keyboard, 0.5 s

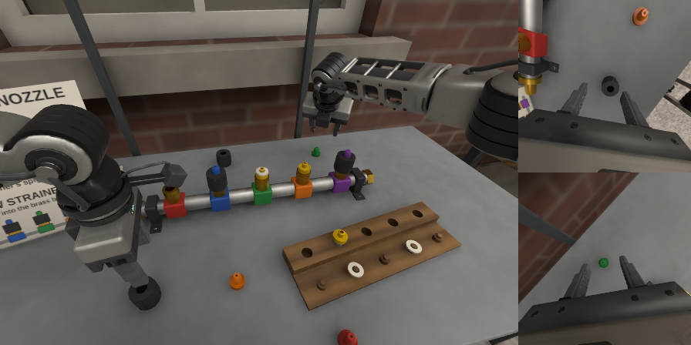R 185 327 572, 20 87 46, 92 0 -40, 53. L -184 329 182, 0 100 1, 31 1 -95, 60. Base. Camera 1248, 0 65 76, 100 0 0

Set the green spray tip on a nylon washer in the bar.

R> a2 f21 w11 i1 q3 l1 L> a8 f19 s14 q3
